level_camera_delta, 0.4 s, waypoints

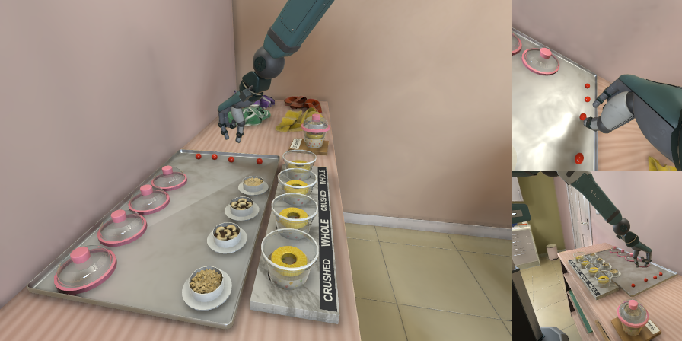R -74 276 745, -1 100 1, -82 -1 58, 15, tips 15 26 125, 15 68 126, 7 43 74. Base. Camera 375, -1 46 89, 100 2 0

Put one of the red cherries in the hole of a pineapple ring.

R489545527499502499501t500500500i500500500m500500500 B500500500
